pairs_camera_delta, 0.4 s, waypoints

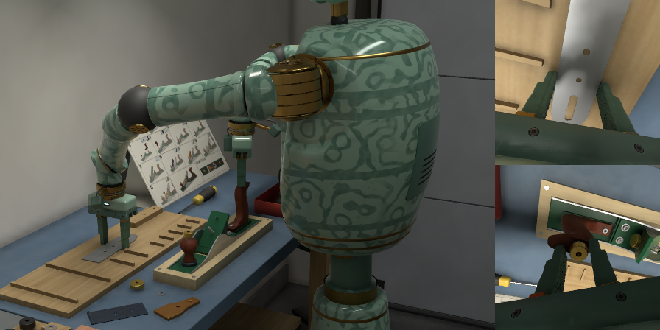R -15 37 1848, -1 96 29, 1 29 -96, 28. L -323 187 1786, 0 95 30, -90 -13 41, 50. Base. Camera 1616, 0 -95 -30

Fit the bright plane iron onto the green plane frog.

R: position x=+0 y=+0 z=+0 rotation rx=+0.9 ry=-51.1 rz=-15.5 | L: position x=+0 y=+1 z=+1 rotation rx=+0.0 ry=+0.1 rz=+0.0 grip=-10 | base forward=+0 left=+0 turn_left=+0.0
